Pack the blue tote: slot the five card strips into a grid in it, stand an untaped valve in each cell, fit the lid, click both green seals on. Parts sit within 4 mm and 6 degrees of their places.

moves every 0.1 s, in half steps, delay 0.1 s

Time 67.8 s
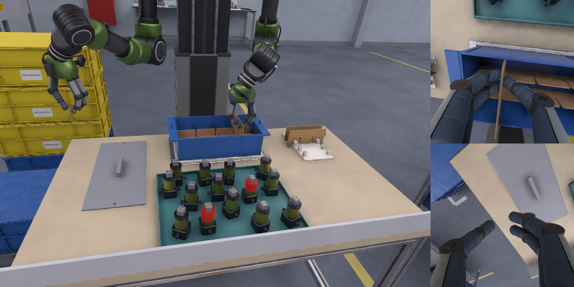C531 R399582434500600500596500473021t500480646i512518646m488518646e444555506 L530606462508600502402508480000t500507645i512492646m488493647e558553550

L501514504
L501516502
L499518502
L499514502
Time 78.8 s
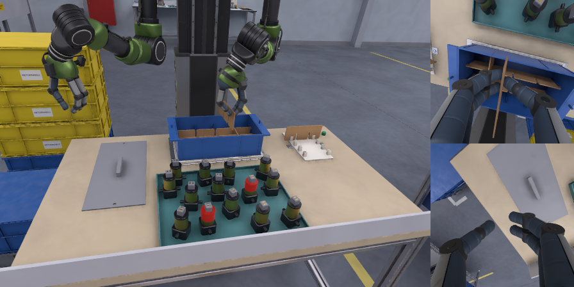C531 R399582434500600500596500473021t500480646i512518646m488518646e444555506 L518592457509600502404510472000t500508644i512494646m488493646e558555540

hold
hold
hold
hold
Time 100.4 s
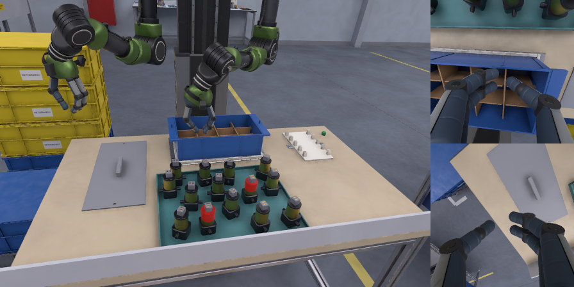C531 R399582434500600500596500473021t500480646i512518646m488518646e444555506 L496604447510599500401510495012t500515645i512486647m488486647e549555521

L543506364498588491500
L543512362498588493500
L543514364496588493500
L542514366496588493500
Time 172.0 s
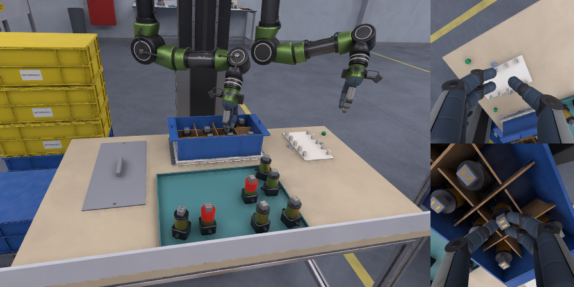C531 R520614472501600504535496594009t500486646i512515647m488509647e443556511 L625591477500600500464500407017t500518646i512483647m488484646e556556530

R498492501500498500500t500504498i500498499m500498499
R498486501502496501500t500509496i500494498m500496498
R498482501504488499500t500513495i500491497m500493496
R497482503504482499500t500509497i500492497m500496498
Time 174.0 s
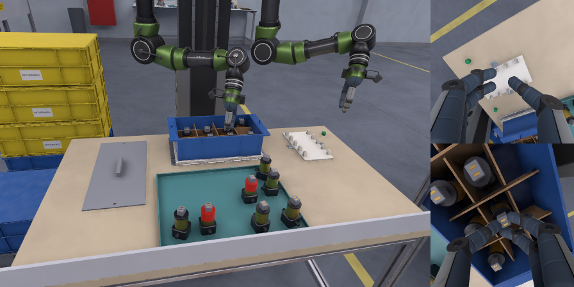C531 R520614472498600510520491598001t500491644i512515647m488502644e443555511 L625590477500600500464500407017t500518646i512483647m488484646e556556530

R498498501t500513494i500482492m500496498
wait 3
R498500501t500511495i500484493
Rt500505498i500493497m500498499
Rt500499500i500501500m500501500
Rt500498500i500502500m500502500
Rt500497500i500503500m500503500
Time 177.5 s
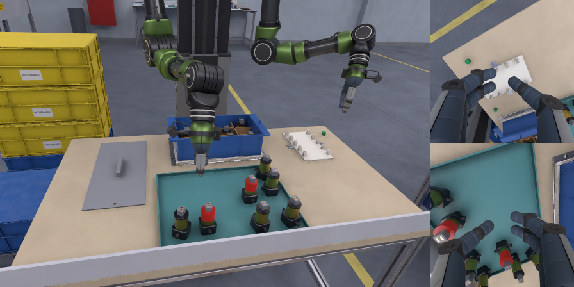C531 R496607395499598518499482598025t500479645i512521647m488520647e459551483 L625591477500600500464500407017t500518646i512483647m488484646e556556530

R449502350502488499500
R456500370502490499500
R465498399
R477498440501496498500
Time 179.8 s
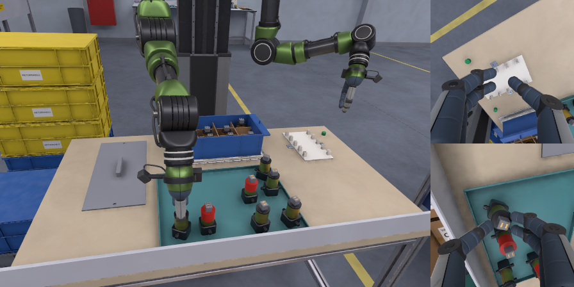C531 R486614366498598520487480597025t500479645i512521647m488520647e462535453 L625591477500600500464500407017t500518646i512483647m488484646e556556530

hold
hold
R497498503
hold
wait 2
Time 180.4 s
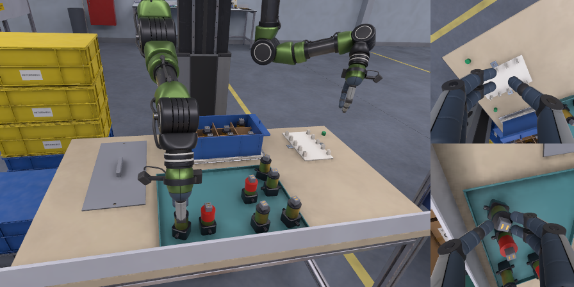C531 R486615366498598520487480597025t500479645i512521647m488520647e462535453 L625591477500600500464500407017t500518646i512483647m488484646e556556530

hold
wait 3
Rt500505500i500495500m500495500
hold
Rt500505500i500495500m500495500
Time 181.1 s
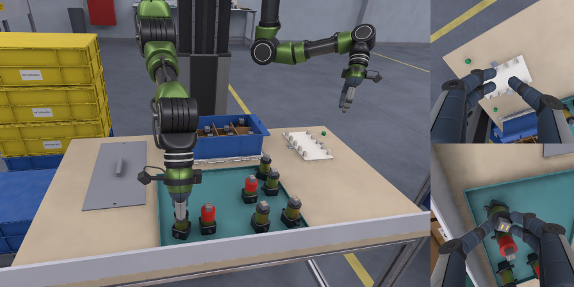C531 R486615366499598520487480597019t500482646i512518647m488517647e462535453 L625591477500600500464500407017t500518646i512483647m488484646e556556530

Rt500505500i500494500m500495500
Rt500505500i500495500m500499500
Rt500505500i500494500
R497500503t500500499i500494500m500500499
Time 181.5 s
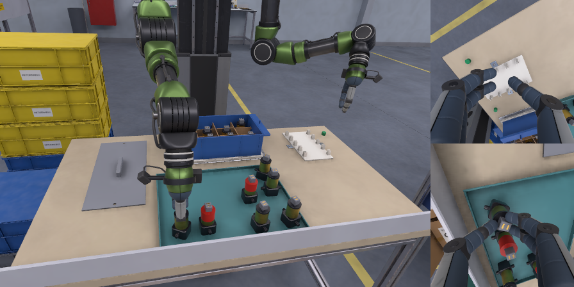C531 R486615366499598520487480597013t500485646i512513647m488517647e462535453 L625590477500600500464500407017t500518646i512483647m488484646e556556530

Ri500494499
Ri500493499
Rt500505499i500497499m500496499
Rt500511496i500493496m500491497
Rt500517493i500489494m500487495
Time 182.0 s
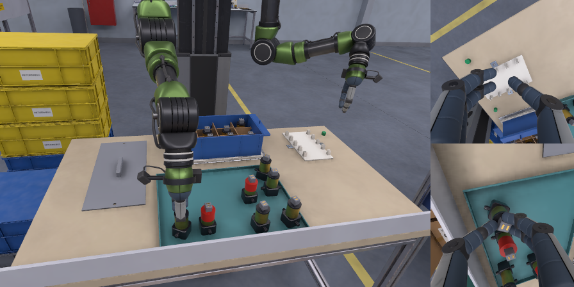C531 R486615366499598520487480597011t500485645i512508647m488517647e462535453 L625591477500600500464500407017t500518646i512483647m488484646e556556530

R499484504500502500500t500518493i500488494m500485495
R498460508500506500500t500512496i500492497m500490497
R498440522500520500500t500512495i500493497
R496432545500544500500t500508497i500497499m500488496
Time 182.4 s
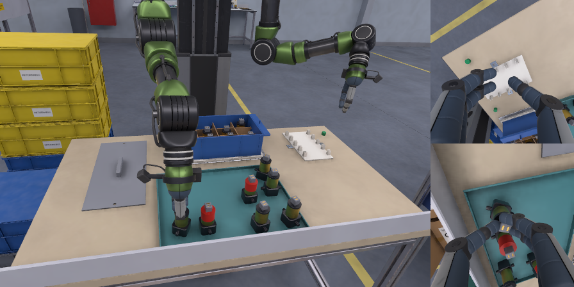C531 R486612366499598520489480597004t500489644i512503645m488517647e461537455 L625591477500600500464500407017t500518646i512483647m488484646e556556530

R494438567500568500500t500509496m500487495
R493454581500582500500t500510495i500496498m500486494
R491466587500590500500t500512495i500495498m500484494
R493476587499592502500t500513494i500494497m500483493
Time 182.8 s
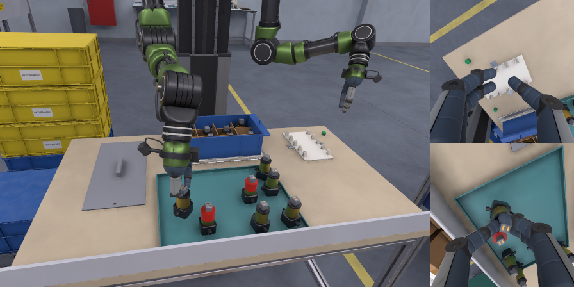C531 R486604375505598519517480597004t500489644i512504645m488517647e460542464 L625590477500600500464500407017t500518646i512483647m488484646e556556530

R493478587499594502500
R493480587499594502500
R493480589500594500500
R492480591498594499500
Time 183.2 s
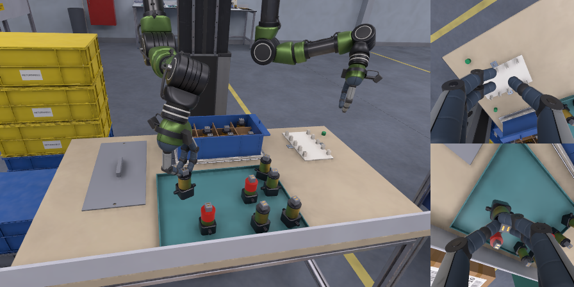C531 R485600390514598513567481572003t500489644i512503644m488517647e458549478 L625591477500600500464500407017t500518646i512483647m488484646e556556530

R492480591495592497500
R492480591489592493500
R492480591483590487500
R493480589476588481500
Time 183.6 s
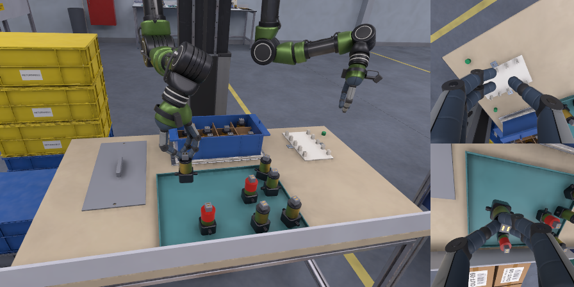C531 R484597402519598502591481537003t500489644i512503644m488517647e456552486 L625591477500600500464500407017t500518646i512483647m488484646e556556530

R491482587471584476500
R492482585469582469500
R492484583472578466500
R493484581477578463500
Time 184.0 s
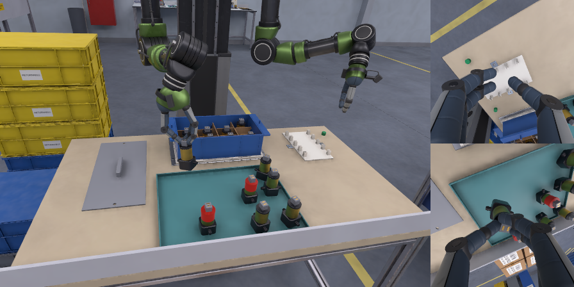C531 R484594415526594477596472495003t500489644i512503644m488517647e449555503 L625591477500600500464500407017t500518646i512483647m488484646e556556530

R493484579484576460500i500496498m500482492
R494484577490574460500
R494482577496572460500
R494482577503572459500
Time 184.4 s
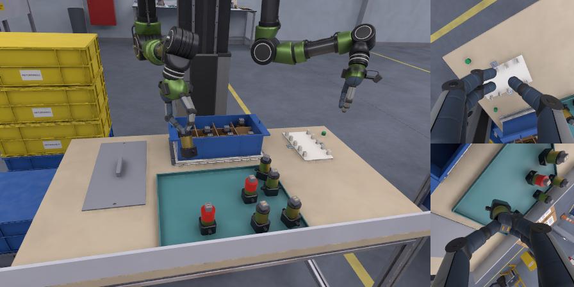C531 R483591428530583453575449458003t500489644i512503644m488516647e439554523 L625590477500600500464500407017t500518646i512483647m488484646e556556530

R494482577509570459500
R494484575513568460500
R494482575517568461500
R497482574520568464500
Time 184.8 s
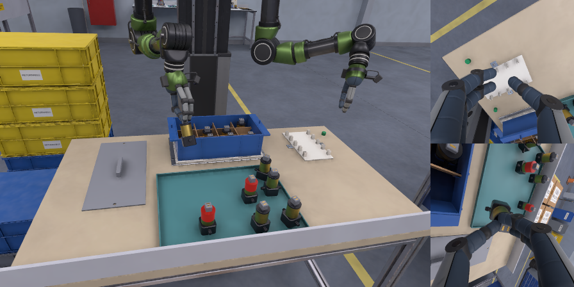C531 R482589439528579445546439436003t500489644i512503644m488516647e434552532 L625591477500600500464500407017t500518646i512483647m488484646e556556530

R497482574524568465500
R497482574529566468500
R495482573533568471500
R495482573536568474500i500497499m500482492
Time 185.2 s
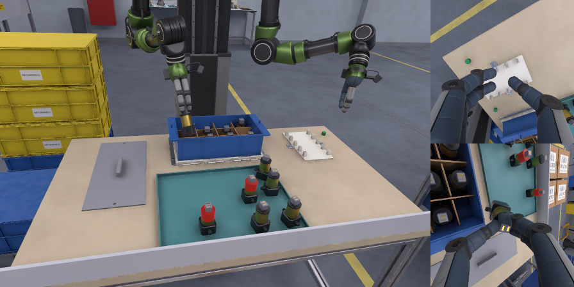C531 R482586450523580445507443418003t500489644i512503644m488516647e429549540 L625590477500600500464500407017t500518646i512483647m488484646e556556530

R497482572539572479500
R497480572542572484500
R500480570544574491500
R502480569547576496500
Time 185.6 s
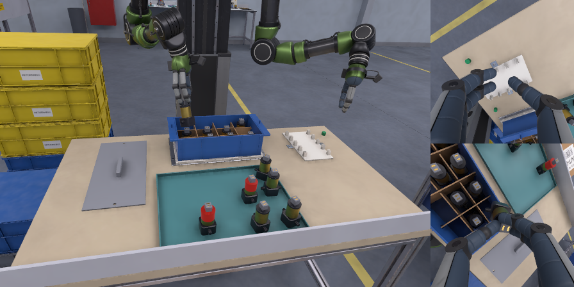C531 R481583463513589457463464414003t500489644i512503645m488516647e426547545 L625590477500600500464500407017t500518646i512483647m488484646e556556530

R505488568547578504500
R502500569546580512500
R499522564541570517500
R495546550530552518500
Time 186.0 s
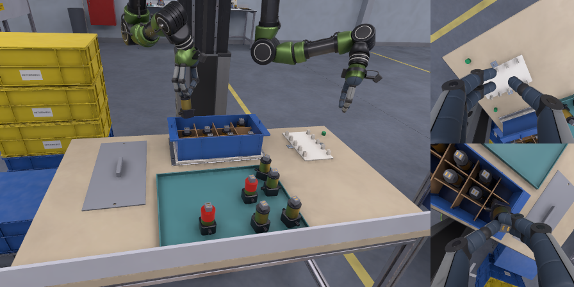C531 R482582474496598479430482431003t500489644i512503645m488516647e423547541 L625590477500600500464500407017t500518646i512483647m488484646e556556530

R493552533519530513500
R495538519510514509500
R495518509
hold
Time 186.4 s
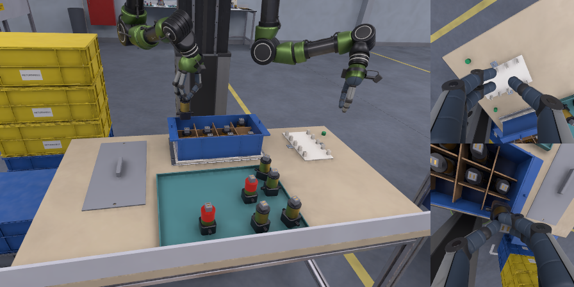C531 R481589480486599491420484443003t500489644i512503645m488516647e422547541 L625590477500600500464500407017t500518646i512483647m488484646e556556530

hold
Ri500497499m500481491
hold
hold
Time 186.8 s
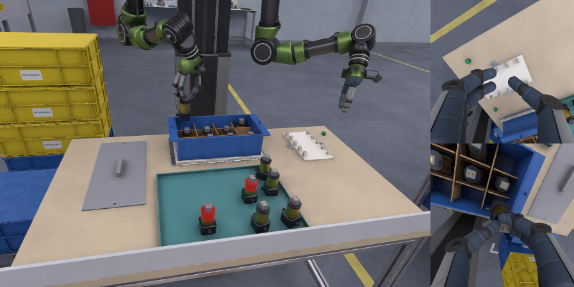C531 R481589480486599492420483443003t500489644i512503645m488516646e422547541 L625590477500600500464500407017t500518646i512483647m488484646e556556530

R499516502501504498500
R499536502503508497500
R499558502503508497500
R499572502
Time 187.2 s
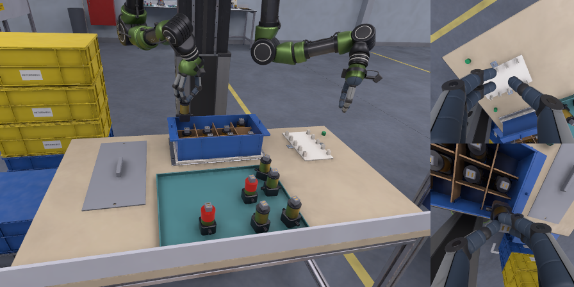C531 R481593480486599493418485444003t500489644i512503645m488516646e422547542 L625590477500600500464500407017t500518646i512483647m488484646e556556530

R499580502
R499582502
R500576500
R499566502
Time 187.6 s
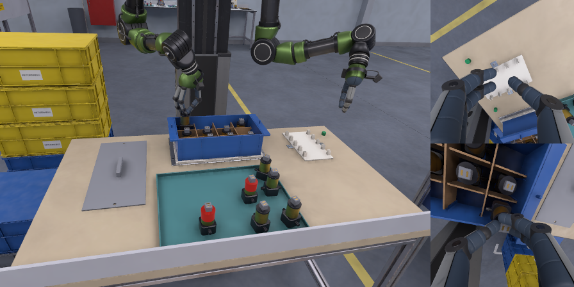C531 R481604480487599494417486446003t500489644i512503645m488516646e421546542 L625590477500600500464500407017t500518646i512483647m488484646e556556530

R500550500
R499536502
hold
hold
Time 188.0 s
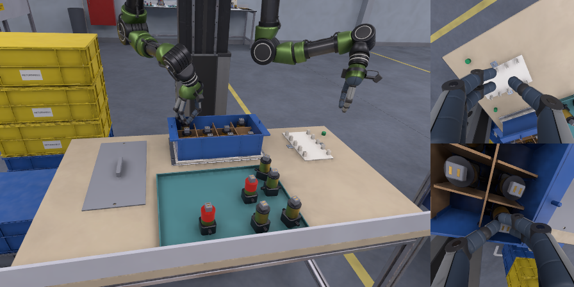C531 R481613480487599494417486446003t500489644i512503645m488516646e422547542 L625590477500600500464500407017t500518646i512483647m488484646e556556530

hold
hold
R498500499t500506497i500499499m500490496
Rt500501500i500499500m500499500
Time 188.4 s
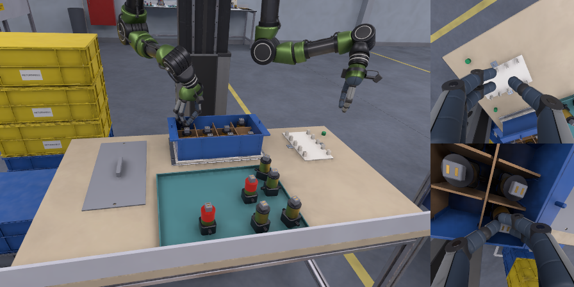C531 R481614480487599494417486446003t500489644i512503645m488516646e422547542 L625590477500600500464500407017t500518646i512483647m488484646e556556530

Rt500498500i500502500m500501500
Rt500497500i500503500m500502500
Rt500497500i500504500m500502500
R499500502
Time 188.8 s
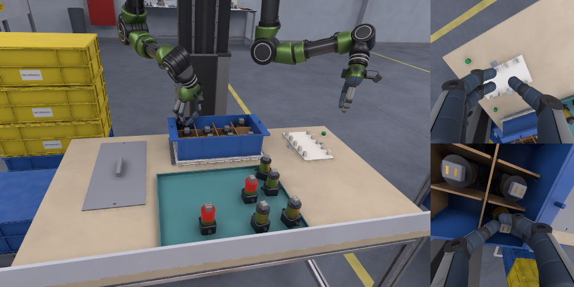C531 R481614480487599494417486446008t500487644i512505645m488519647e422547542 L625590477500600500464500407017t500518646i512483647m488484646e556556530

Rt500498500
hold
Rt500500499
Rt500501500
